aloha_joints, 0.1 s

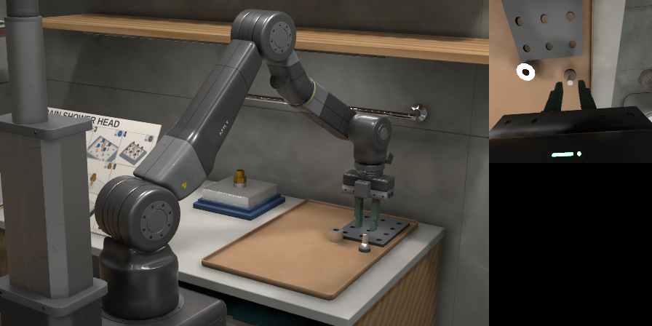R joints 14 53 68 0 59 -15, 626 -207 72, 0 0 -100, 2 -100 0, 26. Torso joints 476. Base. Camera -892 -849 677, 81 52 -27, 55 -84 1
[0.241, 0.928, 1.180, -0.004, 1.033, -0.255, 0.24, 0.476, 0.000, 0.000, 0.000]

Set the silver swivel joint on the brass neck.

[0.238, 0.948, 1.185, -0.004, 1.009, -0.253, 0.24, 0.476, 0.000, 0.000, 0.000]
